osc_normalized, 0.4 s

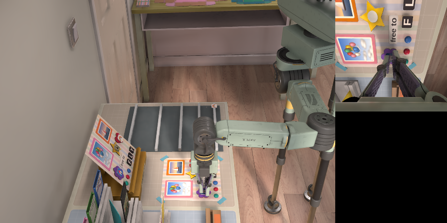R 695 251 23, 0 0 -100, -93 37 0, 6. Base. Camera 1050 1100 1031, -22 -77 -60, -95 32 -6

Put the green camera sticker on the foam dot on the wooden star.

[-0.089, -0.141, 0.177, 0.000, 0.000, 0.000, 0.43, 0.000, 0.000, 0.000]
